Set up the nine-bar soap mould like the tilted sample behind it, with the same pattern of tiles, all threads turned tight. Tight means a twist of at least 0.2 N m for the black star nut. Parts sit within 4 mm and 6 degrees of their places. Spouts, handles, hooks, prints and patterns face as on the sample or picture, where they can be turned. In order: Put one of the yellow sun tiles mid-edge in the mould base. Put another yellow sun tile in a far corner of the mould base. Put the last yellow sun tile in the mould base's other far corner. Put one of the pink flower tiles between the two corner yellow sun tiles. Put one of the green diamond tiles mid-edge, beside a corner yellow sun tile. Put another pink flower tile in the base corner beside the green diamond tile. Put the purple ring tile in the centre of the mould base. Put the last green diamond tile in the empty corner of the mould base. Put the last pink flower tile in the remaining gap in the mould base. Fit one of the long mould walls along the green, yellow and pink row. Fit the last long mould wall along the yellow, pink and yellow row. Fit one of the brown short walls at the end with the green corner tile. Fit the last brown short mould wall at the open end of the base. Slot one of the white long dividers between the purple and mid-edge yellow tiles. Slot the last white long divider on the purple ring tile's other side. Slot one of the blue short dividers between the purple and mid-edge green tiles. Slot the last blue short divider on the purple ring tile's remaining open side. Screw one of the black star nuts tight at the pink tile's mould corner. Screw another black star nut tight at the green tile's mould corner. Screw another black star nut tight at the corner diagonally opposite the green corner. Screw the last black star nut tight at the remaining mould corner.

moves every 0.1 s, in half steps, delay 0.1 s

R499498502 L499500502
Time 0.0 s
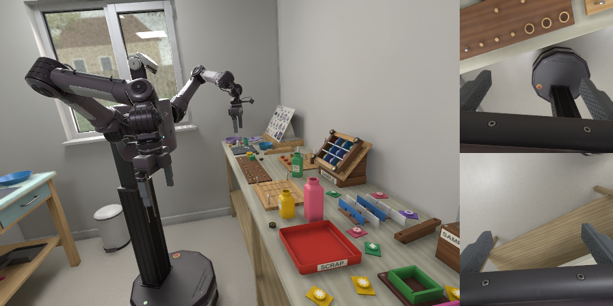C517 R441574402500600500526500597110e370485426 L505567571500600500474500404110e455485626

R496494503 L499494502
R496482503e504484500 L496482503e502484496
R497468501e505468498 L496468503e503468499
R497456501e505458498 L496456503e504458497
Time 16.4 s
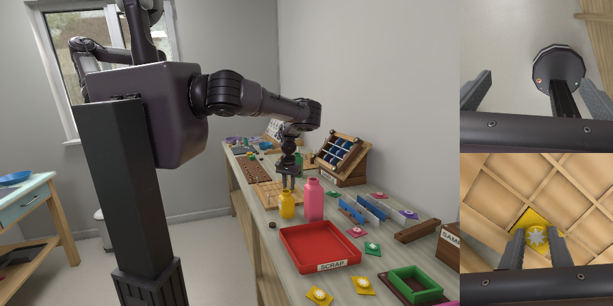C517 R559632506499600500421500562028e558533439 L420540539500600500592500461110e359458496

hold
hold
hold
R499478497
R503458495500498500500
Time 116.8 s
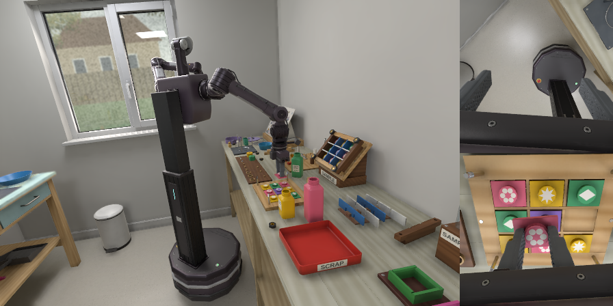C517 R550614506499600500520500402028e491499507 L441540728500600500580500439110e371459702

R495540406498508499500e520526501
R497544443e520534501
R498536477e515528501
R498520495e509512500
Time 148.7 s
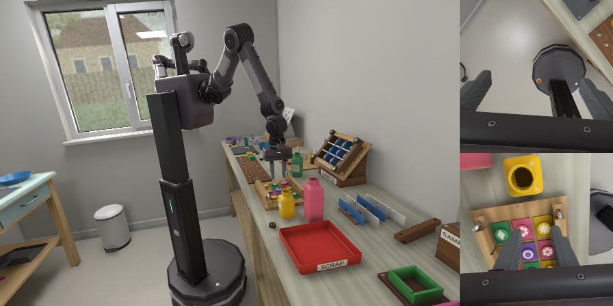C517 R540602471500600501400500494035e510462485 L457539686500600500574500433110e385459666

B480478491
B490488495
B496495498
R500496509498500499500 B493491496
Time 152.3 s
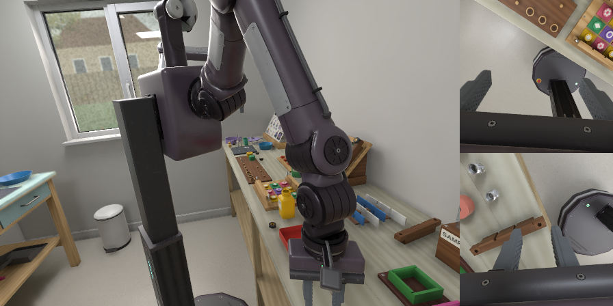C517 R530601328500600500402500519035e505462349 L503539557500600500556500417110e428459555

hold
R504516506501508498500 L496500503
R513534509503520499500
R523532516507540499500
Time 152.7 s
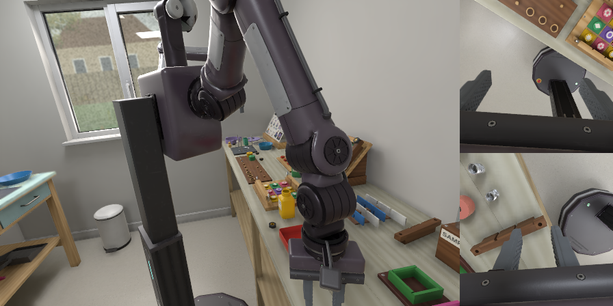C517 R531603329501600500402501521035e505463348 L503540558500600500556500417110e428459555

R533522523509558496500
R537512525510570494500
R536504527511576492500
R538500528510578489500
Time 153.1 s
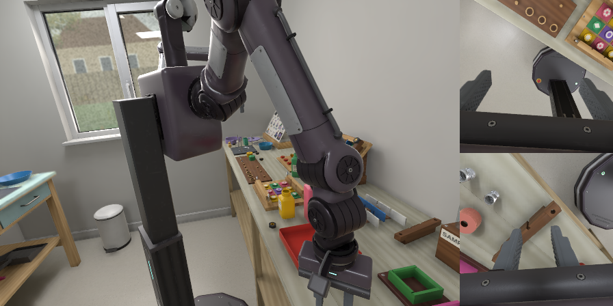C517 R538608333504600506419500558035e504470343 L503539557500600500556500417110e428459555

R538502526508576488500
R538510523505572489500
R535518520503564490500
R526526515502544492500
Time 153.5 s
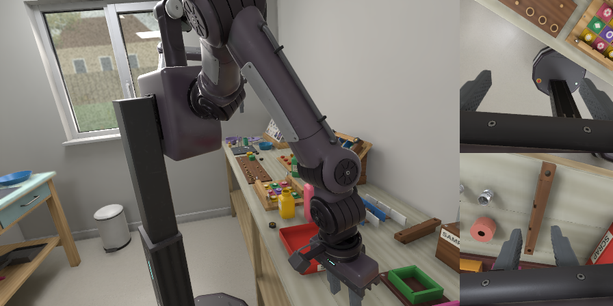C517 R547610339516599506463500593035e498475340 L503539558500600500556500417110e428459555

R515530510502522496500
R506520505501508498500
hold
hold
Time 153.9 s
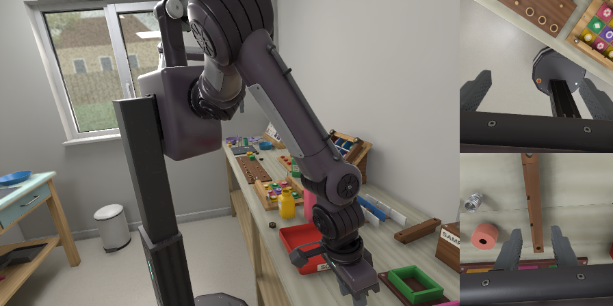C517 R551615341520598503484500599035e500481337 L503539558500600500556500417110e428459555

R495496502500500500500
hold
R498502499
R500518500
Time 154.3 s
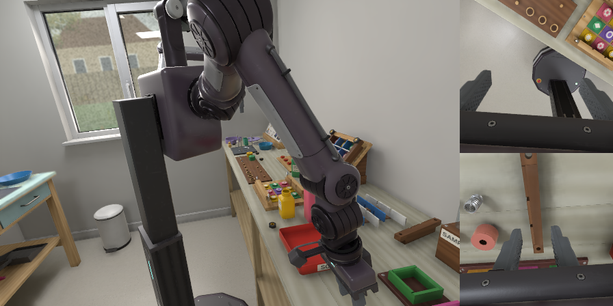C517 R551615341520598503485500599035e500481337 L503539558500600500556500417110e428459555

R500538500
R498558499
R498570499500502500500
R498558499
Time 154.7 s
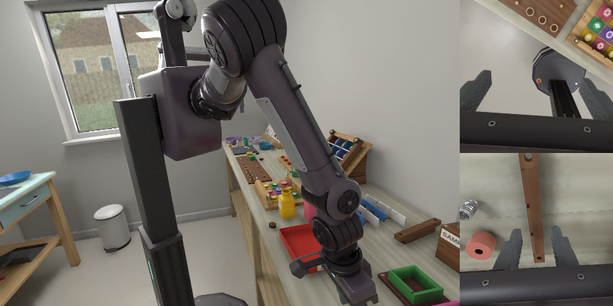C517 R551623341520598503484500599035e505486336 L503539558500600500556500417110e428459555

R497536501
R496516500
hold
hold
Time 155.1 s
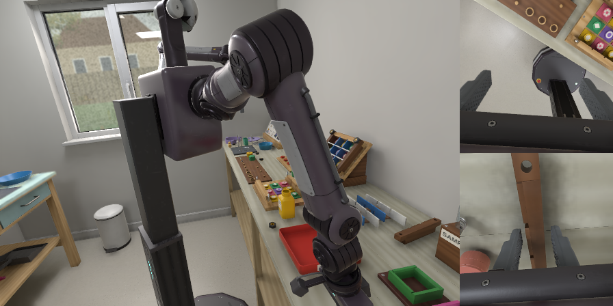C517 R552633341520598503485500599035e512493335 L503539558500600500556500417110e428459555

hold
R497500501500500500474
Re495504497
hold
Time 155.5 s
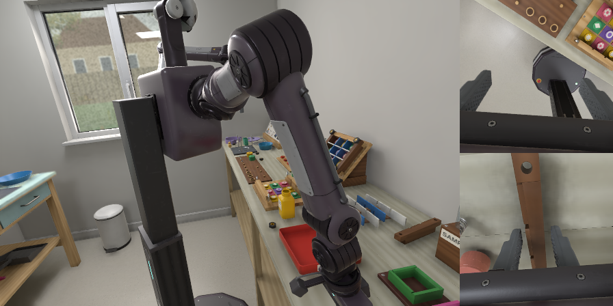C517 R551633341520598503485500599035e512493335 L503539558500600500556500417110e428459555

hold
hold
hold
hold
